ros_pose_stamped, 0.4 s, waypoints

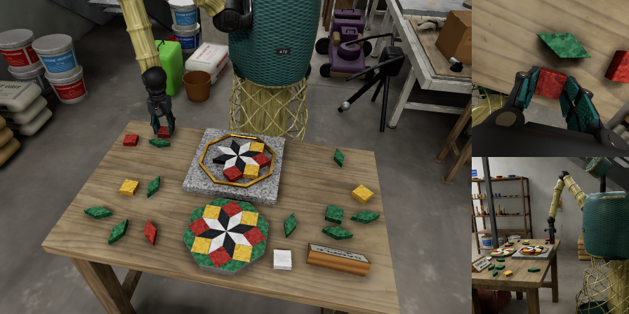R 415 -501 34, -1 0 -100, -19 -98 0, 49. Base. Camera 1458 -282 852, -72 5 -69, 6 100 1
pose: {position: {x: 0.4146, y: -0.5010, z: 0.0340}, orientation: {x: -0.996, y: 0.094, z: 0.005, w: 0.002}}
gripper: {position: 0.0485}
base: {forward: 0.0000, left: 0.0000, turn_left: 0.000}

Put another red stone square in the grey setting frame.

pose: {position: {x: 0.4167, y: -0.4948, z: 0.0479}, orientation: {x: -0.996, y: 0.092, z: 0.005, w: 0.001}}
gripper: {position: 0.0388}
